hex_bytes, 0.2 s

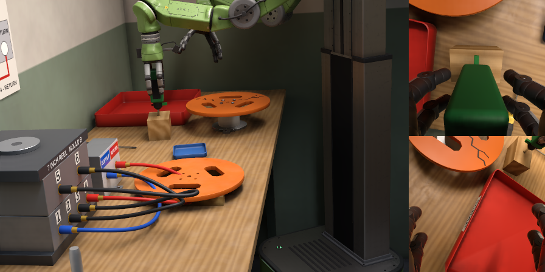R -47 404 2324, -14 82 -55, -89 -34 -30, 126, tips 18 -74 147, 18 74 147, -18 74 147, -18 -74 147. L -191 453 2014, 1 100 -1, 2 -1 -100, 62, tips 18 39 147, 18 -39 147, -18 -39 147, -18 39 147. Base. Camera 617, -2 30 95, 100 7 0

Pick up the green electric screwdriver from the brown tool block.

8008008008008008000008008008008008008008008008008008008007F97F48DD800800800813800800800800800800800800800800800800800800800
